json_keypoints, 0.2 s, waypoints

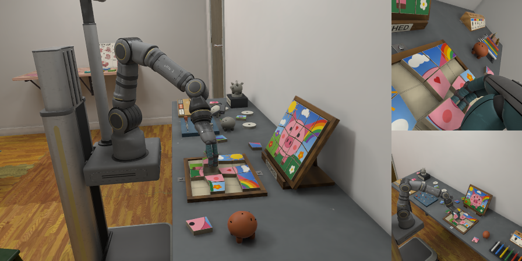R 351 -335 36, 1 1 -100, 6 -100 -1, 40, tips 12 12 105, 20 65 105, 5 64 105. Base. Camera 260 -1147 420, 6 94 -33, 100 -8 -5
{"arm": {"points": [349.5, -336.2, 156.5, 349.0, -305.5, 36.7, 352.8, -365.1, 36.3], "thumb": [12.5, 11.9, 104.6], "index": [20.3, 64.7, 105.3], "middle": [5.4, 63.9, 105.0]}, "base": [0.0, 0.0, 0.000]}

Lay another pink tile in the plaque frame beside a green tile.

{"arm": {"points": [349.1, -336.1, 150.2, 348.8, -312.8, 30.4, 352.2, -357.6, 30.1], "thumb": [13.7, 23.7, 103.3], "index": [19.9, 59.6, 105.3], "middle": [5.1, 57.7, 103.4]}, "base": [-0.1, 0.1, 0.000]}
